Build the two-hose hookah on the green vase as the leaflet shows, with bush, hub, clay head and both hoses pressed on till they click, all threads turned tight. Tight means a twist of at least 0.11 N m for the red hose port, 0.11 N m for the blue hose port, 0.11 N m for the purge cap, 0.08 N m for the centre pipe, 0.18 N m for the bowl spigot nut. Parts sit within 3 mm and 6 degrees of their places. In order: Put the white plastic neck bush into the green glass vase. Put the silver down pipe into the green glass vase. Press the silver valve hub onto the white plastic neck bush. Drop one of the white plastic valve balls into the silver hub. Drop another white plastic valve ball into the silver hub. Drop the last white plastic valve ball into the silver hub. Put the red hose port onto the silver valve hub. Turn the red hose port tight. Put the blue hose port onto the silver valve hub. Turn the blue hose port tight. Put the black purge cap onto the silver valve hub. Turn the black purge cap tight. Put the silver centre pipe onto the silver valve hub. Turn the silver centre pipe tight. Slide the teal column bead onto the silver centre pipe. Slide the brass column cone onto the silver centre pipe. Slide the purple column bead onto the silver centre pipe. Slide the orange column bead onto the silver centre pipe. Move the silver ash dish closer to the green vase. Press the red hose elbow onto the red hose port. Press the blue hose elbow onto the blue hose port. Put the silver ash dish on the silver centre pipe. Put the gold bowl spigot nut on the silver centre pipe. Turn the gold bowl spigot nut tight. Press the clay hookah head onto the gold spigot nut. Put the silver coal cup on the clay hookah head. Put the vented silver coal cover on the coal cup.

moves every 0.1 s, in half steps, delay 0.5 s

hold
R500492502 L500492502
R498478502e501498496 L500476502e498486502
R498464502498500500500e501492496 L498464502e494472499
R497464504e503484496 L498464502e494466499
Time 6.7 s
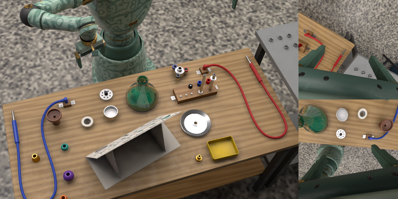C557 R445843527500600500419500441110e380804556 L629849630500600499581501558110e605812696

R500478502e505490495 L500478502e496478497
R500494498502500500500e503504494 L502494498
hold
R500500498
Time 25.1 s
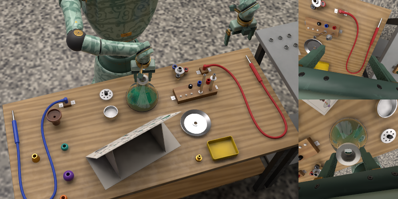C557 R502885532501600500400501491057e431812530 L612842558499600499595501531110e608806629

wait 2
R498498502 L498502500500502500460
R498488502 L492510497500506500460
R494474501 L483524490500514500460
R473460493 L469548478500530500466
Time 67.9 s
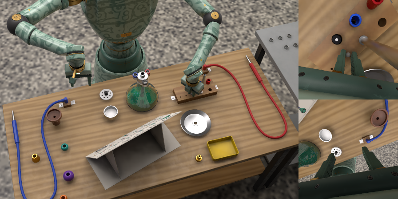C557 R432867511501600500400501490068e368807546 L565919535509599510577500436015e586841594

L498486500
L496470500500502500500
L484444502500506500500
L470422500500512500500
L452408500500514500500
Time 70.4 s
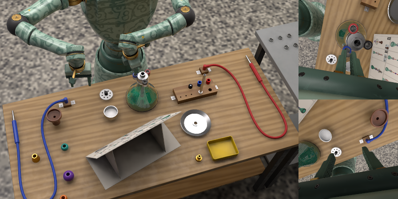C557 R432867511501600500400501490068e368807546 L492870533513599505536500407011e548813567

L502506504
L503510506500502498500
L502510504
L500508502500500500500
L500508500
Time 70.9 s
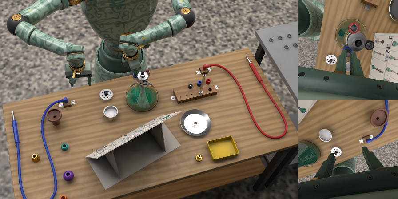C557 R432867511501600500400501490068e368807546 L492871533513599505535500406011e548814567

L500506500
L500504502
L500504502
hold
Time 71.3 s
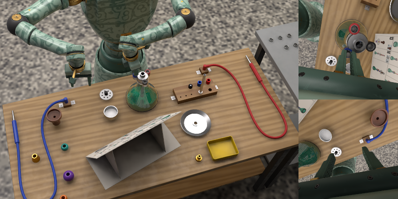C557 R432867511501600500400501490068e368807546 L492873534513599505535500406011e548815567

hold
hold
L498498502500500500510
hold
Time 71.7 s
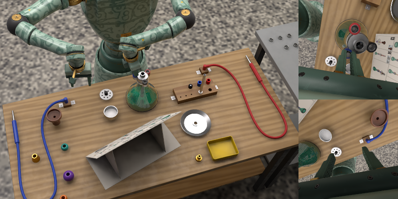C557 R432867511501600500400501490068e368807546 L492875534513599505535500406011e548816567

L500500500
hold
L500492500
L498478500
L508464503500496500519
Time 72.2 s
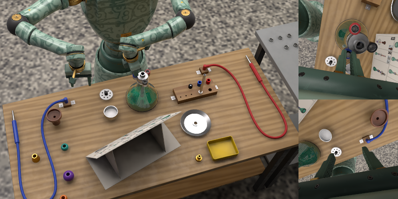C557 R432867511501600500400501490068e368807546 L492875534513599505535500406021e548816567

L529450507500492502500
L562458513498488504500
L597486523498486504500
L616504528500488504500e608510545
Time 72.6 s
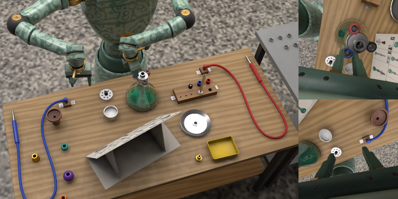C557 R432867511501600500400501490068e368807546 L492873533513599505535500406021e548815567

L622506528500488502500e607516556
L622502528500488502500
L622500530500488502500
L622498530500488502500
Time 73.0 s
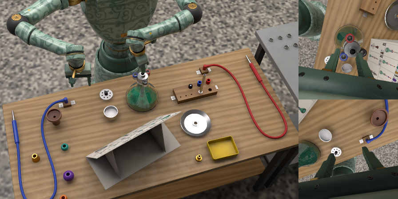C557 R432867511501600500400501490068e368807546 L505865536511599504543499410040e562809571

L622498528500488502500
L622498528498486502500
L622500528498486502500
L620512528500486502500
